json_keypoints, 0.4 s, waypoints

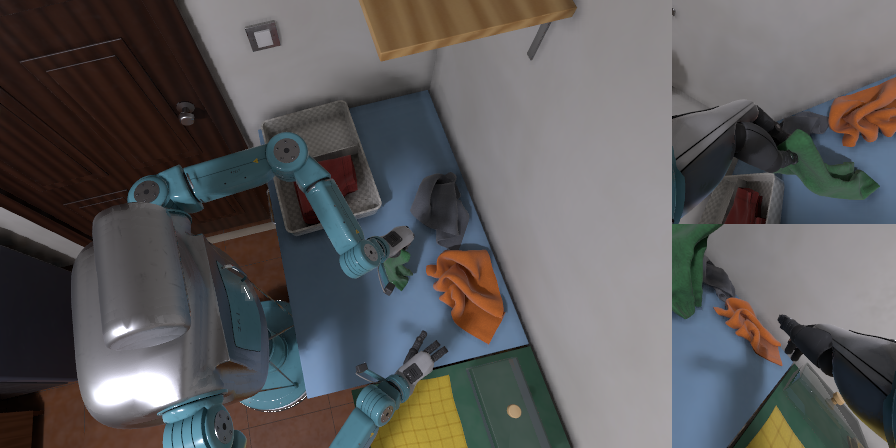R 520 -243 903, 36 10 -93, 89 24 38, 0, tips 64 96 80, 23 81 105, 5 85 111. L 554 31 1026, 13 7 -99, -89 -42 -15, 1, tips 14 -33 125, 22 -48 125, 6 -50 126. Base. Camera 358 -256 2044, 5 37 -93, 95 -32 -7
{"right": {"points": [476.8, -254.5, 1014.3, 511.5, -245.0, 899.4, 529.4, -240.2, 907.0], "thumb": [64.1, 95.9, 80.1], "index": [23.5, 80.7, 105.0], "middle": [4.5, 84.5, 111.3]}, "left": {"points": [538.3, 22.7, 1144.1, 545.2, 26.7, 1023.9, 563.7, 35.5, 1027.1], "thumb": [13.8, -33.5, 124.8], "index": [22.2, -48.0, 125.0], "middle": [6.2, -50.3, 126.2]}, "base": [0.0, 0.0, 0.000]}

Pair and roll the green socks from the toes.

{"right": {"points": [476.7, -254.4, 1014.4, 511.5, -245.0, 899.5, 529.4, -240.2, 907.0], "index": [23.5, 80.6, 104.9], "middle": [4.5, 84.6, 111.3]}, "left": {"points": [515.2, 14.3, 1115.8, 517.8, 16.4, 995.5, 535.7, 25.0, 997.7], "thumb": [17.9, -63.0, 112.8], "index": [18.3, -30.4, 116.1], "middle": [5.2, -39.8, 120.6]}}
